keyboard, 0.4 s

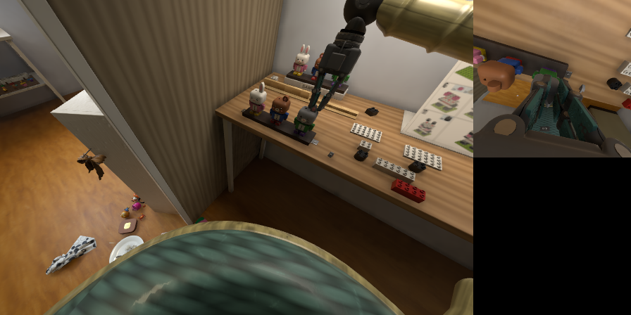R 257 270 453, -17 96 -23, 78 0 -62, 15. Base. Head 15 50. Camera 1157, 0 77 64, 100 0 0

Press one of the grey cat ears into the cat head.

> a4 r12 w3 x9
